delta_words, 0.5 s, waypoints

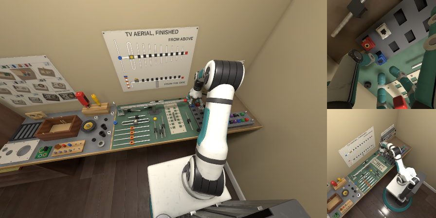R 253 689 650, 0 100 0, -98 0 -22, 35, tips 0 -26 147, 113 -37 129, 15 21 146, -15 21 146, -111 -36 130. Base. Camera 758, 0 77 64, 100 0 0

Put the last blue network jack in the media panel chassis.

R right 1 down 29 cw 1 close 2t500502500i500500500m499500500r501499500l499500499 B500500500
